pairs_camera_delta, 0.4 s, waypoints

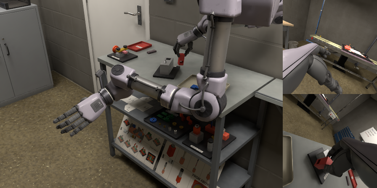R 218 -215 1597, -11 70 71, -99 -1 -14, 20, tips 14 28 124, 22 62 126, 5 62 125, -12 43 56, -28 40 51. L -260 76 1025, -83 41 39, 24 -37 90, 96, tips 15 12 123, 26 -105 124, 5 -106 125, -16 -106 122, -40 -102 103. Base. Camera 734, -4 -87 -49

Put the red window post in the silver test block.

R: position x=-63 y=-54 z=+51 rotation rx=+1.1 ry=+23.6 rz=+8.6 grip=-14 thumb thumb_x=+7 thumb_y=+41 thumb_z=-19 index index_x=-2 index_y=-23 index_z=-9 middle middle_x=+0 middle_y=-18 middle_z=-9 ring ring_x=+0 ring_y=+0 ring_z=+0 little little_x=+0 little_y=-1 little_z=+1 | L: position x=+0 y=+0 z=+0 | base forward=+0 left=+0 turn_left=+0.0
